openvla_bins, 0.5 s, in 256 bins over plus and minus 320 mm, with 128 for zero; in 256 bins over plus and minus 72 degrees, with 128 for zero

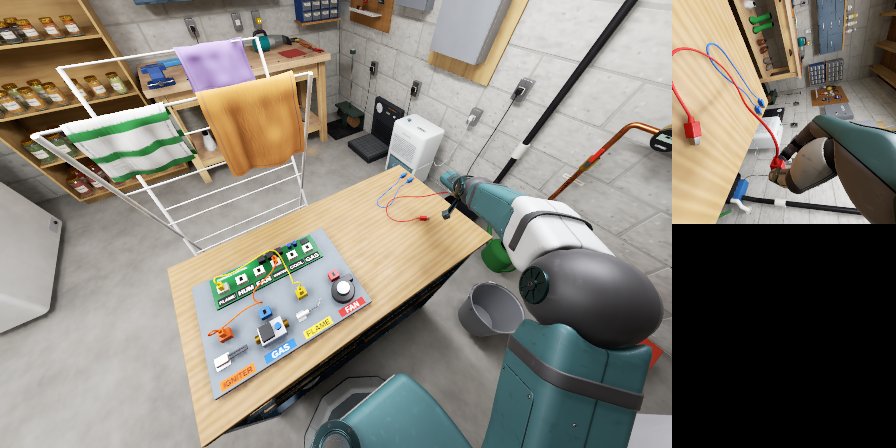R 405 -113 774, 53 24 81, -33 -82 46, 1, tips 15 36 124, 16 58 126, 7 45 63. Base. Head 58 52. Camera 684, 0 -62 -79

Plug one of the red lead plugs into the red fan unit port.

127 128 127 135 120 157 0 128 128 128 128 128 128 128 128 128 128 128 128 128 128
